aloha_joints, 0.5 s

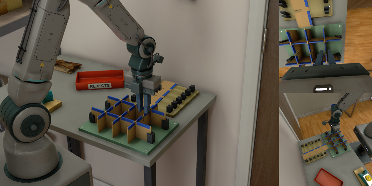R joints 14 18 4 125 -2 37 -18, 450 -71 82, 1 0 -100, 16 -99 0, 14. Torso joints 474. Base. Camera -489 -968 869, 62 61 -49, 68 -73 -4
[0.248, 0.317, 0.076, 2.177, -0.035, 0.641, -0.312, 0.13, 0.474, 0.000, 0.000, 0.000]

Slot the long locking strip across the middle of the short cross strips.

[0.197, 0.496, 0.106, 1.833, -0.066, 0.809, -0.223, 0.13, 0.474, 0.000, 0.000, 0.000]
